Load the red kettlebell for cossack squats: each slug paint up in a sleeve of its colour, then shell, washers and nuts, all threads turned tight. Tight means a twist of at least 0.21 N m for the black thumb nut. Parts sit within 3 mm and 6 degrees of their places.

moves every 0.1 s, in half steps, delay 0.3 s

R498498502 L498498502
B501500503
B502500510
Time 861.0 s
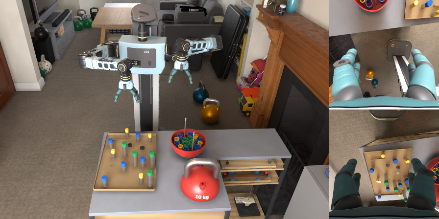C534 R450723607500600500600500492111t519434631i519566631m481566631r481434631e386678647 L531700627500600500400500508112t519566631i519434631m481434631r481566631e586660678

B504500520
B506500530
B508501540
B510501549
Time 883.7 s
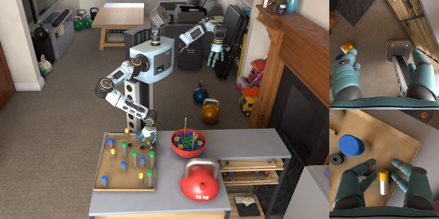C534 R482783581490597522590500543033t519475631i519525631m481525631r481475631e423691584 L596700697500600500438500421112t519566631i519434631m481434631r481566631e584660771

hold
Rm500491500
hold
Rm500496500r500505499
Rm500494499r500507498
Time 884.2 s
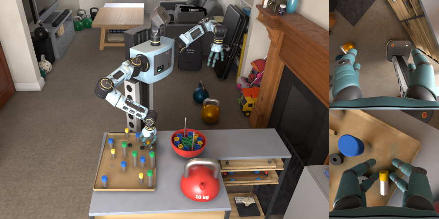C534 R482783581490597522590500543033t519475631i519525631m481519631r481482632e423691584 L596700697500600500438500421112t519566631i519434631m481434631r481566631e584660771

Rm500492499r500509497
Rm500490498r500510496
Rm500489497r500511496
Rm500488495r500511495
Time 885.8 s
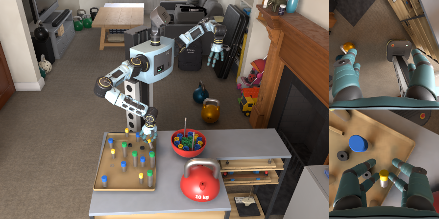C534 R482776580490597522590500543033t519475631i519525631m481516632r481483631e421690585 L595700697500600500438500421112t519566631i519434631m481434631r481566631e584660771

R506478487
R505470493
R500464498498500500500m500504501r500497502
R498464500
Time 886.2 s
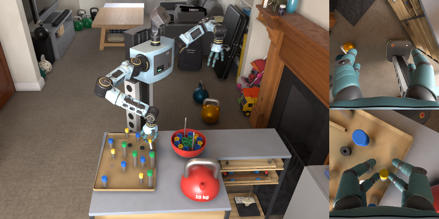C534 R484773577490597523590500543033t519475631i519525631m481515631r481484630e422689584 L595700697500600500438500421112t519566631i519434631m481434631r481566631e584660771

R498472502
hold
hold
Rr500499500
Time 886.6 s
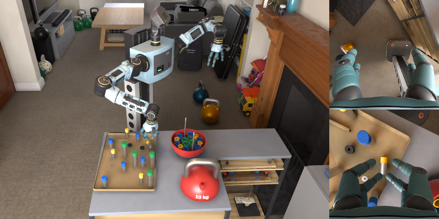C534 R484767576490597522590500543033t519475631i519525631m481514630r481487631e421688585 L595700697500600500438500421112t519566631i519434631m481434631r481566631e584660771

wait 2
R494512511500502500500m500510500r500490500
R488526523500504500500
R482540534500506500500
R483546538500506500500
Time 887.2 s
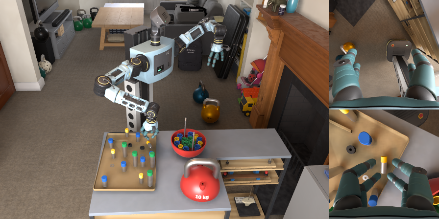C534 R484767576490597522590500543033t519475631i519525631m481515631r481485631e421688585 L595700697500600500438500421112t519566631i519434631m481434631r481566631e584660771

R485546529
R490542520
R494528509500502498500
hold
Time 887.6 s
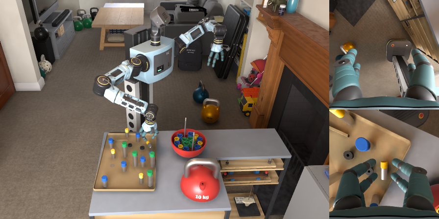C534 R482772580490597522591500541033t519475631i519525631m481524631r481476631e420688586 L595700697500600500438500421112t519566631i519434631m481434631r481566631e584660771

hold
R498500502500500500500
hold
hold
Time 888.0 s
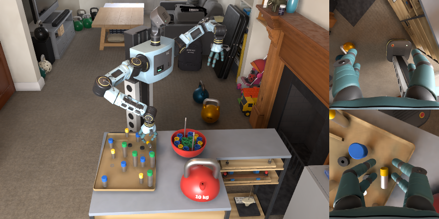C534 R481778582491597522592500539033t519475631i519525631m481525631r481475631e420689586 L596700697500600500438500421112t519566631i519434631m481434631r481566631e584660771

R500510502
R500520502500502500500
R500530502
R500530502
R500522500
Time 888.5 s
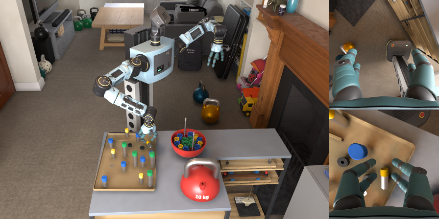C534 R481778582491597522592500539033t519475631i519525631m481525631r481475631e420689586 L596700697500600500438500421112t519566631i519434631m481434631r481566631e584660771

R500512502
hold
hold
hold
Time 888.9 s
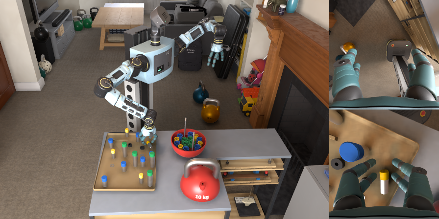C534 R481783583491597523592500539033t519475631i519525631m481525631r481475631e422691584 L596700697500600500438500421112t519566631i519434631m481434631r481566631e584660771

Rm500492500r500508500
Rm500492501
Rm500492501r500509500
Rm500494500r500508500
Rm500492499r500508500
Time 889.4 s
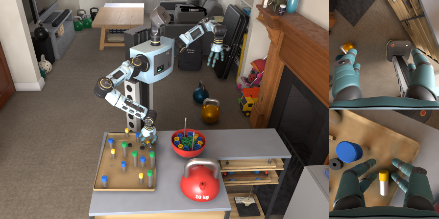C534 R481783583491597522592500539033t519475631i519525631m481524631r481476631e422691584 L595700697500600500438500421112t519566631i519434631m481434631r481566631e584660771

Rm500489498r500508500
Rm500489498r500510499
Rm500487497r500512497
Rm500485495r500514495
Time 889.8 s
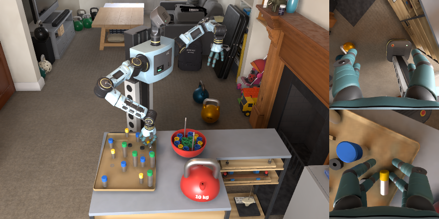C534 R481783583491597522592500539033t519475631i519525631m481518632r481483632e422691584 L596700697500600500438500421112t519566631i519434631m481434631r481566631e584660771

Rr500512495
hold
Rr500511496
hold
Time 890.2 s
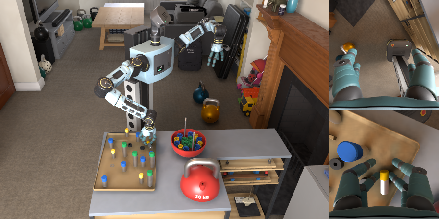C534 R481783583491597522592500539033t519475631i519525631m481517633r481484633e422691584 L596700697500600500438500421112t519566631i519434631m481434631r481566631e584660771

hold
R498496500
R498490500
R500484500
R500478498
R502476498
R501474496
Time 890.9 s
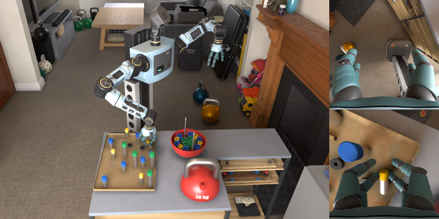C534 R481782582491597522592500539033t519475631i519525631m481516633r481483633e422691585 L596700697500600500438500421112t519566631i519434631m481434631r481566631e584660771

R503474493
R504476491
R504478489
R506482487
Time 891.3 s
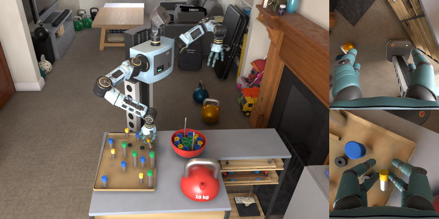C534 R481778582491597522592500539033t519475631i519525631m481516633r481483633e421689585 L595700697500600500438500421112t519566631i519434631m481434631r481566631e584660771

R506484487
R506488487
R502490491
R501494496
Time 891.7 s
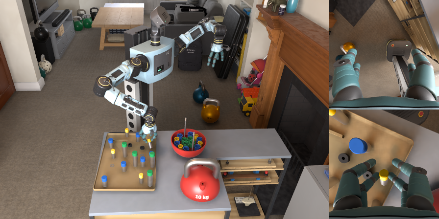C534 R482776580491597523592500539033t519475631i519525631m481516633r481483633e421689585 L595700697500600500438500421112t519566631i519434631m481434631r481566631e584660771

hold
hold
hold
R500486502509502504500
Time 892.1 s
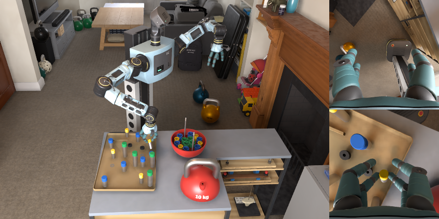C534 R483774578491597523592500539033t519475631i519525631m481516633r481483633e421689585 L595700697500600500438500421112t519566631i519434631m481434631r481566631e584660771

R500474502522506508500
R501470508541514514500
R503476514557522520500
R504484520569528521500
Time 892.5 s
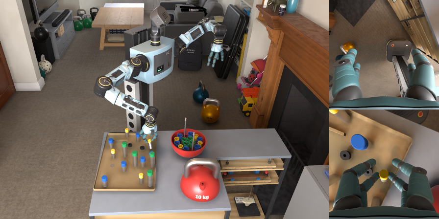C534 R483774578490596525592500538033t519475631i519525631m481516633r481483633e421689585 L595700697500600500438500421112t519566631i519434631m481434631r481566631e584660771

R504490522575530520500
R502492520570528517500e561534476
R501494518560524513500e552530482
R500496512540516507500
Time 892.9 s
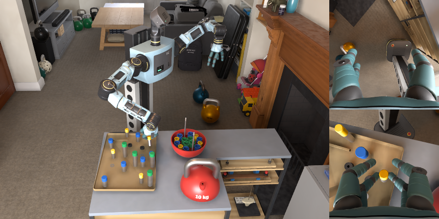C534 R483770581485583554596500527033t519475631i519525631m481516633r481483633e427692582 L596700697500600500438500421112t519566631i519434631m481434631r481566631e584660771

hold
R498498502506504501500
hold
hold
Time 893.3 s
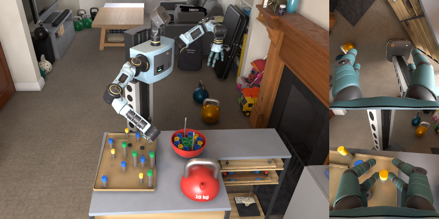C534 R484769584489559580599500514033t519475631i519525631m481516633r481483633e436697579 L595700697500600500438500421112t519566631i519434631m481434631r481566631e584660771

hold
hold
hold
hold
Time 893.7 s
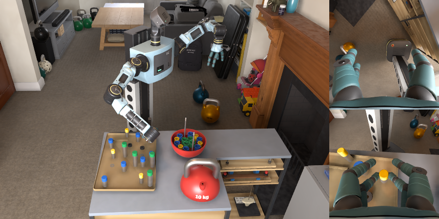C534 R484769584489559580599500513033t519475631i519525631m481516633r481483633e436697579 L595700697500600500438500421112t519566631i519434631m481434631r481566631e584660771

hold
R500504502
R498512502
R498516502
R498518502
R500512502500500500500
hold
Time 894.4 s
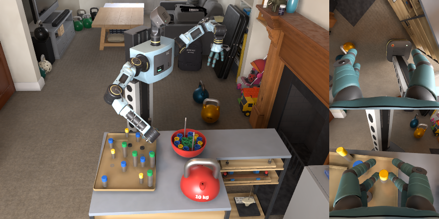C534 R484770584489559580599500513033t519475631i519525631m481516633r481483633e436698579 L595700697500600500438500421112t519566631i519434631m481434631r481566631e584660771

hold
hold
Rm500499499r500503499
Rr500501500
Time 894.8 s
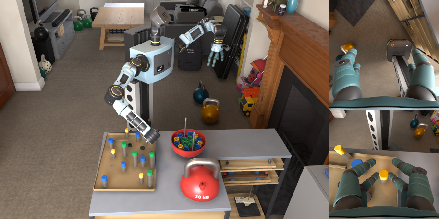C534 R484771584489559580599500513033t519475631i519525631m481516632r481483633e437699578 L595700697500600500438500421112t519566631i519434631m481434631r481566631e584660771

Rt500499500i500501500m500501500r500499500
Rt500497500i500503500m500502500r500497500
R498500502t500501500i500499500
Ri500499500
Rm500506499r500495499
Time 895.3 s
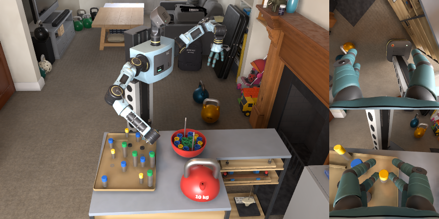C534 R484772584489559580599500513033t519475631i519525631m481517632r481481633e437699578 L596700697500600500438500421112t519566631i519434631m481434631r481566631e584660771

Rm500507499r500495499
Rm500506499r500496498
Rm500503499r500499499
R498496502500502500500r500500499
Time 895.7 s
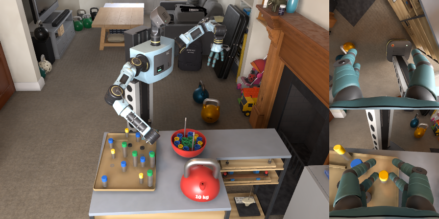C534 R484772584489559580599500513032t519476631i519525631m481520632r481478633e437699578 L595700697500600500438500421112t519566631i519434631m481434631r481566631e584660771

R498484502498512500500
R498472502494524499500
R499468504485546499500m500499500
R499470506480566500500
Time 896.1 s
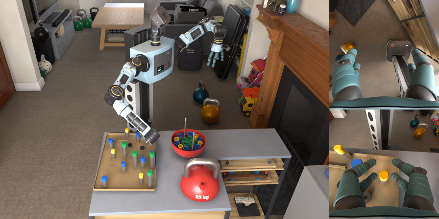C534 R484772584489559580599500513032t519476631i519524631m481525631r481475631e437699578 L595700697500600500438500421112t519566631i519434631m481434631r481566631e584660771

R499476506476582504500
R501480506477588506500
R503484506477590508500
R505484503478592510500
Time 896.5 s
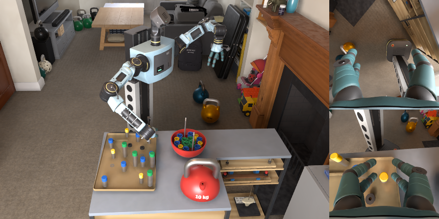C534 R484768584505564577600500493032t519476631i519524631m481524631r481476631e428694581 L596700697500600500438500421112t519566631i519434631m481434631r481566631e584660771

R505486503478592514500e426446573
R505484503481592518500
R504486501483590519500
R504488501485588519500
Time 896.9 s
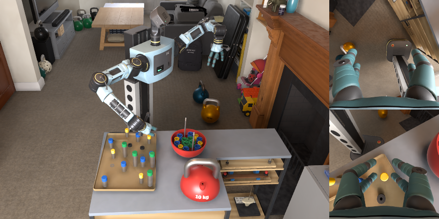C534 R485766585535574557585500447032t519476631i519524631m481524631r481476631e413684591 L595700697500600500438500421112t519566631i519434631m481434631r481566631e584660771

R504500499491572516500
R504510501494552511500
R502514502497530507500
hold
